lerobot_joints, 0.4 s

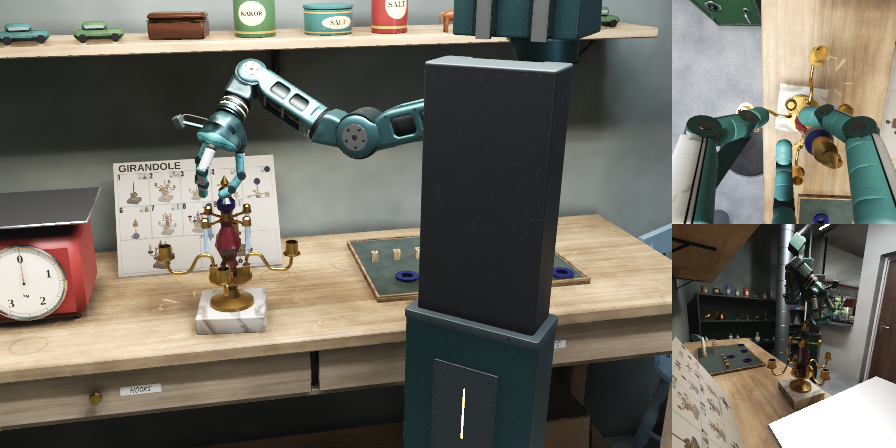R joints -99 65 53 52 -102 99, -125 592 323, -22 20 -96, 95 26 -16, 35, tips 0 -26 152, 22 13 152, -22 13 153. Torso joints 775. Base. Camera -1200 -399 761, 79 51 -34, 53 -85 -1
{"j1.pos": -98.7, "j2.pos": 65.2, "j3.pos": 53.0, "j4.pos": 52.0, "j5.pos": -101.9, "j6.pos": 98.5, "grip.pos": 24, "thumb_x.pos": 0.0, "thumb_y.pos": -26.1, "thumb_z.pos": 152.2, "index_x.pos": 22.4, "index_y.pos": 12.9, "index_z.pos": 152.4, "middle_x.pos": -22.4, "middle_y.pos": 12.9, "middle_z.pos": 152.6, "t1.pos": 775.4, "forward.pos": 0.0, "left.pos": 0.0, "turn_left.pos": 0.0}

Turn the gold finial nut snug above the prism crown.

{"j1.pos": -102.2, "j2.pos": 69.5, "j3.pos": 55.5, "j4.pos": 34.1, "j5.pos": -97.3, "j6.pos": 122.3, "grip.pos": 24, "thumb_x.pos": 0.0, "thumb_y.pos": -25.9, "thumb_z.pos": 152.2, "index_x.pos": 22.4, "index_y.pos": 12.6, "index_z.pos": 152.4, "middle_x.pos": -22.7, "middle_y.pos": 12.5, "middle_z.pos": 152.6, "t1.pos": 775.4, "forward.pos": 0.0, "left.pos": 0.0, "turn_left.pos": 0.0}
